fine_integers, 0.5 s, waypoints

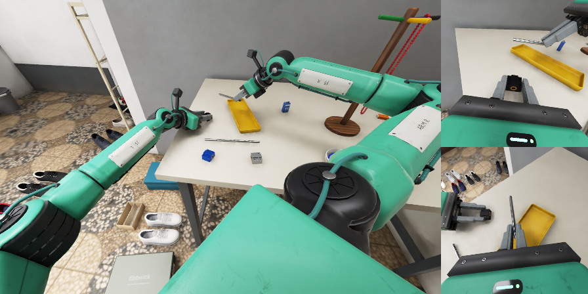R 481 -586 82, 68 7 -73, 11 -99 0, 7. L 556 -468 22, 1 -94 -34, -100 0 -1, 33. Camera 109 -65 403, 49 -54 -69, -74 -67 0
48103,-58561,8199,-28789,-1547,-11431,667,55618,-46766,2225,14575,-14590,10363,3293

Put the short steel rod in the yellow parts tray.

44949,-58331,7038,-30018,4860,-11723,0,55625,-46773,2180,14580,-14598,10361,0
